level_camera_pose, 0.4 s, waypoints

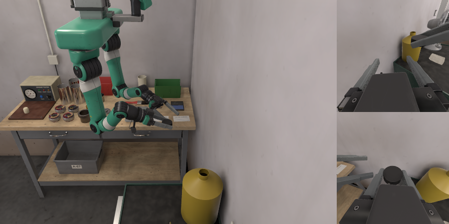R 3 676 943, 85 47 23, 26 0 -96, 51. L 19 703 1047, 68 27 -68, -70 0 -71, 80. Base. Camera 1002, 0 54 84, 100 -1 0
R501669486585547523526500404051 L505676512568527432430500429080 B500500500

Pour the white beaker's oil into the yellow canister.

R501669486585547523526500404041 B465529533
